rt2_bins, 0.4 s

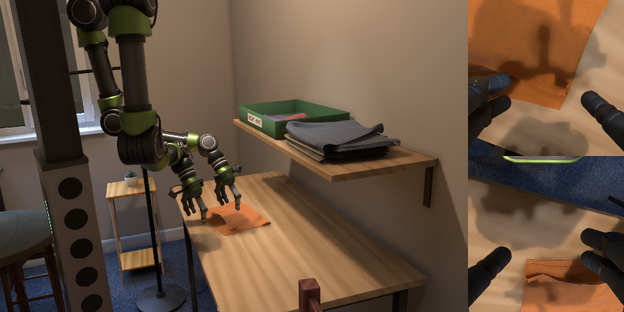R 285 -47 103, 13 10 -99, -10 99 8, 64, tips 0 -41 145, 12 40 147, -12 40 147. L 433 -33 103, 14 0 -99, 10 -99 2, 65, tips 0 42 145, 12 -40 146, -12 -40 146. Base. Camera -245 -1234 670, 49 83 -27, 85 -52 -6

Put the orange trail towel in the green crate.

0 128 128 128 128 128 128 124 128 128 128 128 128 128 128 128 128 129 128 128 128 128 128 123 128 128 128 128 128 128 128 128 128 176 204 102
